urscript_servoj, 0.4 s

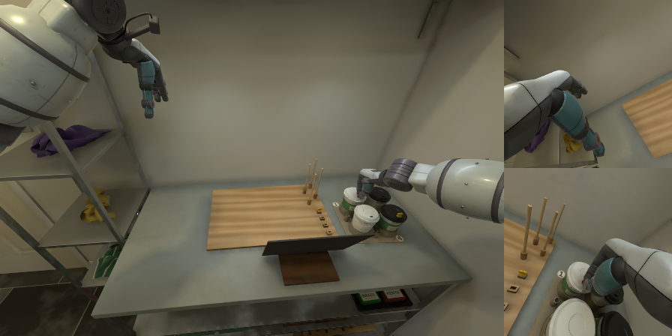R joints 92 73 -104 93 46 -38 60, 718 -558 149, 9 -3 -100, 97 -24 10, 0, tips 21 51 152, 25 68 154, 9 56 79. L joints 90 39 -46 100 56 -103 43, 742 196 563, 0 0 -100, -100 0 0, 119, tips 22 14 152, 30 -130 154, 6 -130 154. Torso joints 551. Base. Camera 139 -10 747, 81 -10 -58, -12 -99 0
servoj([1.6043, 1.2770, -1.8108, 1.6300, 0.8032, -0.6646, 1.0528]) # right
rq_move(255) # right
set_thumb([0.021, 0.051, 0.152]) # right
set_index([0.025, 0.068, 0.154]) # right
set_middle([0.009, 0.056, 0.079]) # right
servoj([1.5782, 0.6786, -0.8100, 1.7466, 0.9773, -1.8029, 0.7489]) # left
rq_move(0) # left
set_thumb([0.022, 0.014, 0.152]) # left
set_index([0.030, -0.130, 0.154]) # left
set_middle([0.006, -0.130, 0.154]) # left
set_torso([0.551])
set_base([0.000, 0.000, 0.0000])

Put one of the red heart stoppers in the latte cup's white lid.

servoj([1.6190, 1.2868, -1.8004, 1.6433, 0.8276, -0.6859, 1.0262]) # right
set_thumb([0.020, 0.049, 0.152]) # right
set_index([0.025, 0.070, 0.154]) # right
set_middle([0.009, 0.056, 0.078]) # right
servoj([1.5768, 0.6796, -0.8098, 1.7479, 0.9778, -1.8027, 0.7494]) # left
set_base([0.000, 0.000, -0.0001])
